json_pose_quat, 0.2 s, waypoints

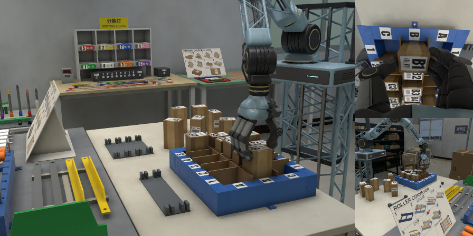R 697 301 157, 1 1 -100, 95 -31 0, 68, tips 0 -47 176, 30 44 178, 0 44 178, -30 44 178. Camera 1575 1032 548, -59 -77 -25, -79 61 -2
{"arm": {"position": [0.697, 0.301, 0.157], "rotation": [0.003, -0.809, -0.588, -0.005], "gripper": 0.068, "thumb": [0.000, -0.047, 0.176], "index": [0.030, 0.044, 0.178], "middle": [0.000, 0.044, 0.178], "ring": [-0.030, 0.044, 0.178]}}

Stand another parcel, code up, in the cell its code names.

{"arm": {"position": [0.696, 0.301, 0.136], "rotation": [0.002, -0.808, -0.589, -0.008], "gripper": 0.054, "thumb": [0.000, -0.037, 0.175], "index": [0.030, 0.038, 0.177], "middle": [0.000, 0.039, 0.178], "ring": [-0.030, 0.039, 0.178]}}
